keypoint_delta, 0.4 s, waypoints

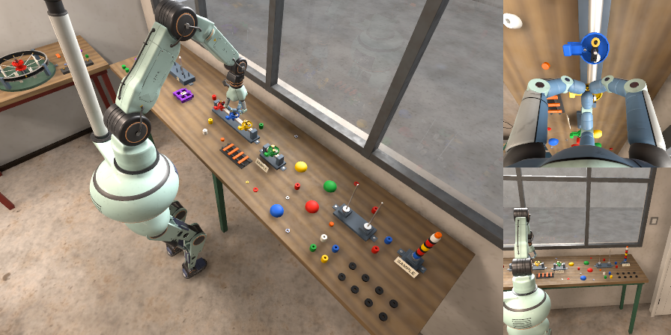R -63 905 1116, 0 100 0, 98 -1 20, 7, tips 0 -11 132, 10 6 132, -10 6 132. Base. Camera 1021, 0 76 64, 100 0 0

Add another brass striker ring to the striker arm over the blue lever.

R490510530507500504493500500t500501499i497499498m502499498 B500500500
